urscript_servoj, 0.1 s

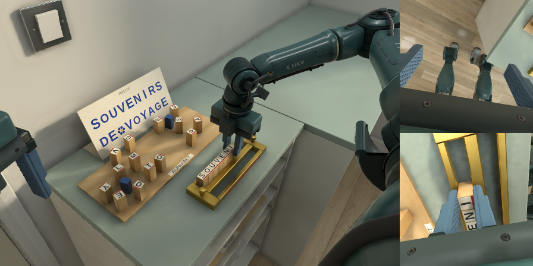R joints 107 83 -121 121 -95 77 -37, 345 -368 41, -1 0 -100, -97 25 1, 19. L joints 118 25 -97 85 115 -97 60, 471 94 283, 0 0 -100, 0 -100 0, 110. Torso joints 357. Base. Camera 226 162 558, 27 -70 -66, -92 -39 3
servoj([1.8651, 1.4429, -2.1083, 2.1185, -1.6667, 1.3509, -0.6421]) # right
rq_move(211) # right
servoj([2.0555, 0.4355, -1.6903, 1.4810, 2.0004, -1.6986, 1.0473]) # left
rq_move(0) # left
set_torso([0.357])
set_base([0.000, 0.000, 0.0000])

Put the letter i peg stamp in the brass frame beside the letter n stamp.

servoj([1.8643, 1.4378, -2.1075, 2.1100, -1.6547, 1.3500, -0.6482]) # right
rq_move(176) # right
